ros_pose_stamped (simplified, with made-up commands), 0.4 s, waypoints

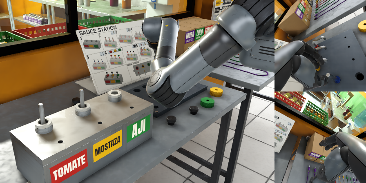R 431 -396 466, -1 0 -100, 90 -43 -1, 96, tips 17 -13 122, 29 106 123, 6 107 125, -18 107 121. L 484 -74 126, 0 1 -100, -22 98 1, 28, tips 16 -24 124, 26 -69 125, 6 -69 125, -13 -40 67. Base. Camera -67 907 543, 51 -74 -43, -82 -58 3
right_pose: {position: {x: 0.4315, y: -0.3961, z: 0.4661}, orientation: {x: -0.845, y: -0.535, z: 0.002, w: 0.003}}
right_gripper: {position: 0.0960}
right_thumb: {thumb_x: 0.0169, thumb_y: -0.0127, thumb_z: 0.1219}
right_index: {index_x: 0.0291, index_y: 0.1060, index_z: 0.1235}
right_middle: {middle_x: 0.0056, middle_y: 0.1070, middle_z: 0.1246}
right_ring: {ring_x: -0.0180, ring_y: 0.1068, ring_z: 0.1211}
left_pose: {position: {x: 0.4843, y: -0.0738, z: 0.1256}, orientation: {x: 0.110, y: -0.994, z: -0.003, w: 0.001}}
left_gripper: {position: 0.0282}
left_thumb: {thumb_x: 0.0163, thumb_y: -0.0244, thumb_z: 0.1237}
left_index: {index_x: 0.0255, index_y: -0.0693, index_z: 0.1249}
left_middle: {middle_x: 0.0056, middle_y: -0.0689, middle_z: 0.1247}
left_ring: {ring_x: -0.0131, ring_y: -0.0404, ring_z: 0.0668}
base: {forward: 0.0000, left: 0.0000, turn_left: 0.000}

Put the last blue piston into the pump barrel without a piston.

right_pose: {position: {x: 0.4316, y: -0.3962, z: 0.4660}, orientation: {x: -0.845, y: -0.535, z: 0.002, w: 0.003}}
left_pose: {position: {x: 0.4845, y: -0.0743, z: 0.0817}, orientation: {x: 0.110, y: -0.994, z: -0.003, w: 0.001}}
left_thumb: {thumb_x: 0.0164, thumb_y: -0.0245, thumb_z: 0.1237}
left_index: {index_x: 0.0253, index_y: -0.0688, index_z: 0.1249}
base: {forward: 0.0000, left: 0.0001, turn_left: 0.000}
